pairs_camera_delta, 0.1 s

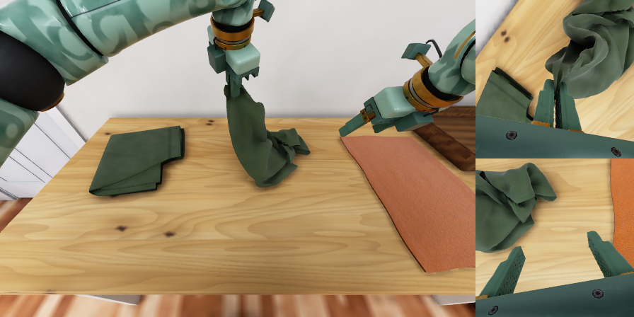R 291 -69 398, -10 29 95, 98 -12 14, 81. L -10 -164 408, -1 37 93, 53 79 -31, 5. Base. Head 0 46. Camera 1235, 0 -70 -72

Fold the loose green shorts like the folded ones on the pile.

R: position x=+12 y=+9 z=-16 rotation rx=+1.0 ry=-2.0 rz=-2.1 | L: position x=-2 y=-23 z=-20 rotation rx=+3.9 ry=+3.5 rz=+7.0 grip=-5 | base forward=+0 left=+0 turn_left=+0.0 | head pan=+0.0 tilt=-0.1
